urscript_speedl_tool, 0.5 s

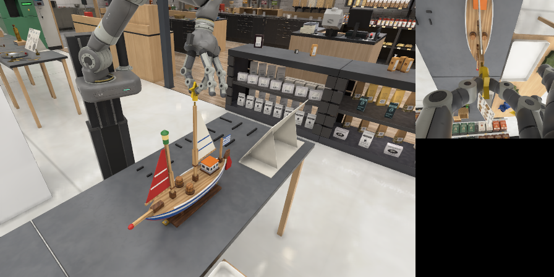R -38 276 759, -15 93 -34, 78 -10 -62, 2, tips 0 -13 175, 30 95 176, 0 12 177, -30 95 176. Base. Camera 776, 1 53 85, 100 -1 0

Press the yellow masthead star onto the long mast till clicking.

speedl(in_tool([0.013, -0.006, 0.027, -0.02, -0.02, -0.01]), a=5)
rq_move(255)
set_thumb([0.000, 0.000, 0.000])
set_index([0.000, -0.004, 0.000])
set_middle([0.000, -0.002, -0.002])
set_ring([0.000, -0.003, 0.001])
set_base([0.000, 0.000, 0.000])
